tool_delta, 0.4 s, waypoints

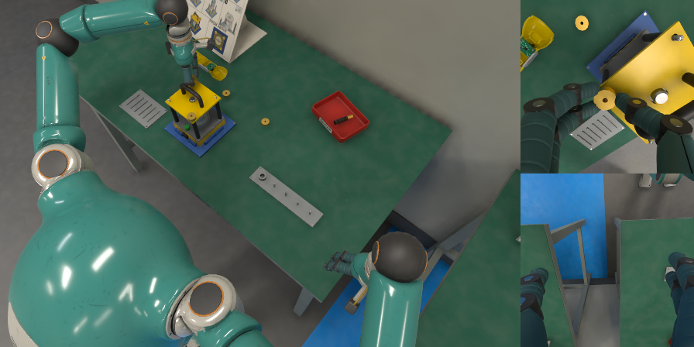R 184 764 138, 0 100 1, -76 -1 65, 126, tips 0 -75 146, 12 74 147, -12 74 147. L -213 816 724, 0 100 1, 7 1 -100, 15, tips 0 16 144, 12 -16 146, -12 -15 145. Base. Camera 968, -2 89 46, 100 2 0

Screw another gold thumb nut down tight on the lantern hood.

R500500500i500500500 L502499500499499414504t500502500i500498500m500498500 B500500500
